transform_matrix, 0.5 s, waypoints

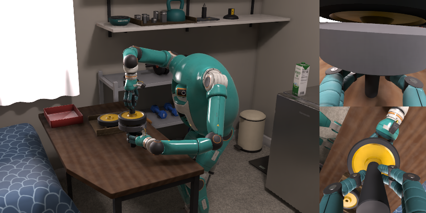R 496 125 238, -2 1 -100, 80 59 -1, 22, tips 0 -20 145, 12 18 145, -12 20 146. L 498 133 73, 11 -99 -9, -99 -11 1, 25, tips 0 22 145, 12 -20 147, -12 -20 146. Base. Camera 1175 1773 893, -43 -84 -35, -89 45 1
right matrix: -0.593 0.805 -0.019 0.496 0.805 0.594 0.010 0.125 0.019 -0.009 -1.000 0.238; gripper: 0.022; thumb: 0.000 -0.020 0.145; index: 0.012 0.018 0.145; middle: -0.012 0.020 0.146
left matrix: 0.021 -0.994 0.112 0.498 -0.092 -0.113 -0.989 0.133 0.996 0.010 -0.094 0.073; gripper: 0.025; thumb: 0.000 0.022 0.145; index: 0.012 -0.020 0.147; middle: -0.012 -0.020 0.146
base: 0.000 0.000 0.000

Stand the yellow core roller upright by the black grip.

right matrix: -0.767 0.641 -0.015 0.497 0.641 0.767 0.011 0.124 0.019 -0.001 -1.000 0.231; gripper: 0.030; thumb: 0.000 -0.024 0.145; index: 0.012 0.023 0.145; middle: -0.012 0.024 0.145
left matrix: 0.021 -0.994 0.110 0.497 -0.093 -0.111 -0.989 0.133 0.995 0.011 -0.094 0.072; gripper: 0.011; thumb: 0.000 -0.002 0.134; index: 0.012 0.000 0.139; middle: -0.012 -0.002 0.139
